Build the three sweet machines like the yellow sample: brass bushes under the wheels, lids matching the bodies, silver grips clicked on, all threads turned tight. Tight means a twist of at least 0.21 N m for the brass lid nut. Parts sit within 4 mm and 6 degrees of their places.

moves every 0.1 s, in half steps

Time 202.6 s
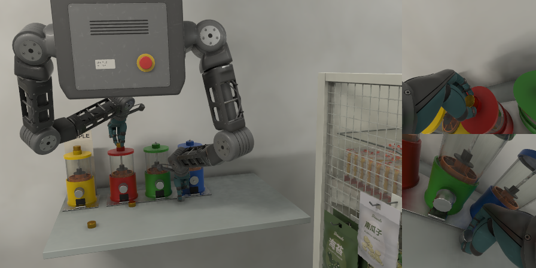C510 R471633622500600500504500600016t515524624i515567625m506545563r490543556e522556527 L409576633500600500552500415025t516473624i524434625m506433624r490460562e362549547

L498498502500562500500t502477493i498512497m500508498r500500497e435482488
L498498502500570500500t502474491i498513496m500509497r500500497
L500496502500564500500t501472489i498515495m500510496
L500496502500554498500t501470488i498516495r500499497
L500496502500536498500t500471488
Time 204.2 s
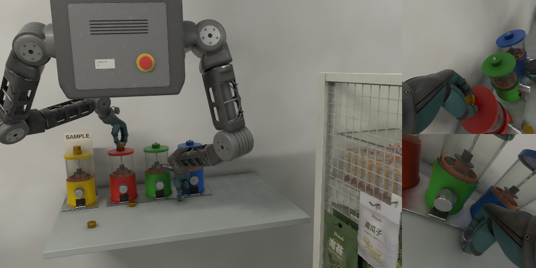C510 R471633622500600500504500600016t515524624i515567625m506545563r490543556e522556527 L409576633500600499461499408022t519471623i523434625m505434624r490457555e337538545

L500496502500542498500
L500494504500532498500
L500500502500494500500t491472489
hold
hold
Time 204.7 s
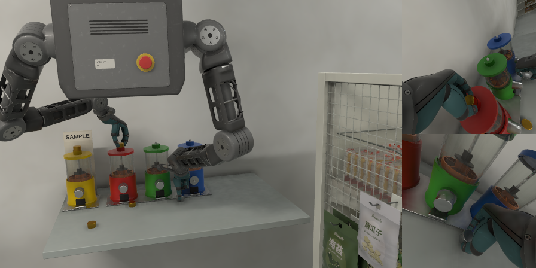C510 R471633622500600500504500600016t515524624i515567625m506545563r490543556e522556527 L409576633500600499451499413022t518471624i523434625m505434624r490457555e335537546

hold
Lt491472488i499515495
L500500502500500500500
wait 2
Lt490472488i498514495
R500498502 Lt492476491i499512496m501509496
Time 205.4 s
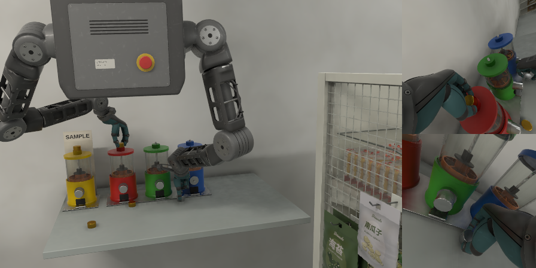C510 R471633622500600500504500600016t515524624i515567625m506545563r490543556e522556527 L409576633500600499452499412022t517471624i524435625m505434624r490457555e336537546

R500476502 Lt496490497i500505499m501504499
R500448502502498498500 L498498502t500501500i500499500m500499500
R506440498511486489500 L498498502500504502500t500503500i499497500m500497500
R512452493521472475500 L498498502t499504500i499495500m499495500
R517472489528460463500 L498478500t498509500i500491500m500491500r500501504
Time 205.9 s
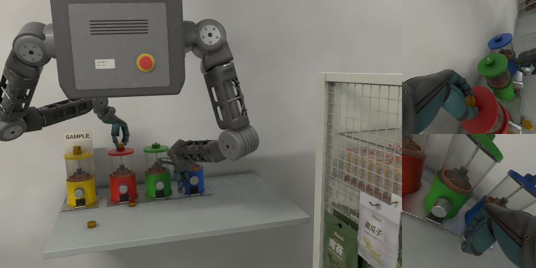C510 R473623622508599508495493600016t515525624i515567625m506545563r490543556e527555524 L409576633500600499451499413029t519475624i524431625m505431624r490457555e335536546

R517486489532454458500 L496450498500504500500t497507500i500495500m501495500r500501505
R519494489532452458500 L480438491500524500500t497507500i500495500m501496500r500501506
R521496487534454458500e546480495 L459444478500548500500r500501506
R521498487534454460500 L444464463500564500500m501498501r500501505
R521500487534454458500 L443484453500570500500t500500501r500501504
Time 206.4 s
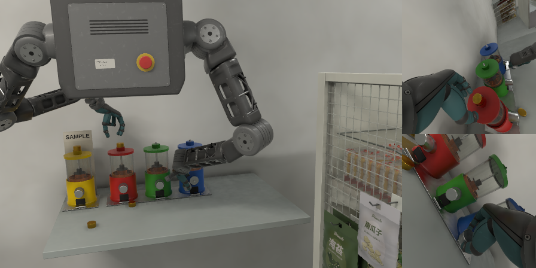C510 R479620621532584543451476584016t515525624i515567625m506545563r490543556e538550522 L402564629499600500429499430045t515484624i524424625m506424625r490459564e326528546

R525500487532454458500 L456522433500564498500i500499500
R525498487532452458500 L469558416498554498500
R527498489534452458500t503521494i503481494 L483588405498540500500
R529500490534454458500 L493598405500532500500
R526498493534454458500 L497600406500526500500
